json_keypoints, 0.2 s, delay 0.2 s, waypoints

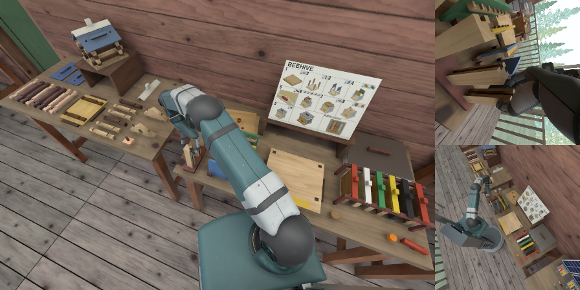R 497 219 152, -44 26 -86, -51 -86 0, 24, tips 18 30 124, 24 69 125, 5 68 124. Base. Head -9 55. Camera 11 162 870, 56 -9 -82, -16 -99 0
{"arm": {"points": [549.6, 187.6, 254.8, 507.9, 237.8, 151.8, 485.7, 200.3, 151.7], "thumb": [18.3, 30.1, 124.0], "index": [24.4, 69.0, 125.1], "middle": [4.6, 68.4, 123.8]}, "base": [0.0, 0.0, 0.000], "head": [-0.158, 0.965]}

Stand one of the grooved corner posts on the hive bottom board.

{"arm": {"points": [555.7, 181.5, 290.2, 508.1, 235.0, 192.8, 496.1, 208.6, 188.6], "thumb": [19.3, 61.0, 110.4], "index": [22.2, 53.6, 120.5], "middle": [4.7, 54.2, 117.8]}, "base": [0.9, 0.0, 0.000]}
